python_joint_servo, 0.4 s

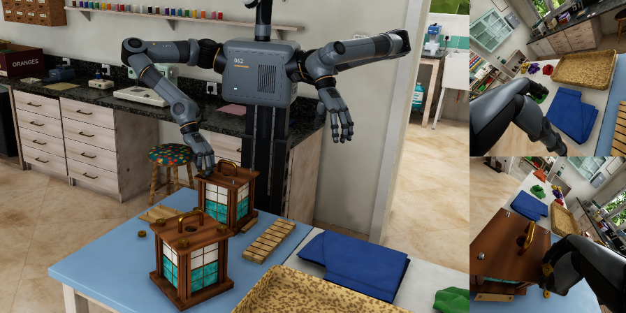R joints 76 70 -101 128 50 -29 36, 475 -67 200, -1 -1 -100, 54 84 -2, 27, tips 16 25 123, 26 69 125, 6 68 123, -13 42 57. L joints 48 111 -37 127 -104 81 -96, 451 336 390, 0 -1 -100, -71 -70 1, 96, tips 17 13 122, 29 -106 123, 6 -107 125, -18 -107 121. Torso joints 775. Base. Camera 1789 485 824, -88 -29 -37, -33 94 3
right.servo_j([1.328, 1.228, -1.766, 2.231, 0.875, -0.498, 0.634])
right.gripper.move(0.027)
right.move_thumb(0.016, 0.025, 0.123)
right.move_index(0.026, 0.069, 0.125)
right.move_middle(0.006, 0.068, 0.123)
right.move_ring(-0.013, 0.042, 0.057)
left.servo_j([0.832, 1.929, -0.646, 2.214, -1.816, 1.422, -1.676])
left.gripper.move(0.096)
left.move_thumb(0.017, 0.013, 0.122)
left.move_index(0.029, -0.106, 0.123)
left.move_middle(0.006, -0.107, 0.125)
left.move_ring(-0.018, -0.107, 0.121)
torso.move(0.775)
base.move(0.000, 0.000, 0.000)

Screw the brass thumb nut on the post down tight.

right.servo_j([1.556, 1.149, -1.857, 2.106, 1.772, -0.425, -0.387])
right.gripper.move(0.029)
right.move_thumb(0.016, 0.023, 0.123)
right.move_index(0.025, 0.070, 0.125)
right.move_middle(0.006, 0.069, 0.124)
right.move_ring(-0.013, 0.040, 0.064)
left.servo_j([0.832, 1.926, -0.646, 2.212, -1.817, 1.424, -1.676])
